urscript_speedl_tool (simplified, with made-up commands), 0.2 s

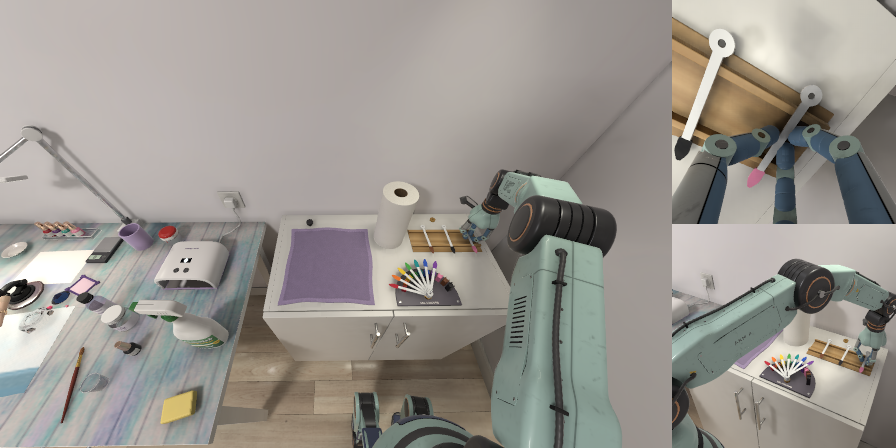R 509 676 516, 1 100 0, 100 -1 2, 9, tips 0 -14 147, 11 7 146, -8 7 147. Base. Camera 697, 0 76 65, 100 0 0

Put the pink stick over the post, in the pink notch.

speedl(in_tool([0.000, 0.000, -0.039, 0.00, 0.00, -0.02]), a=5)
rq_move(255)
set_thumb([0.000, 0.000, 0.000])
set_index([0.000, 0.000, 0.000])
set_middle([-0.001, -0.005, 0.001])
set_base([0.000, 0.000, 0.00])
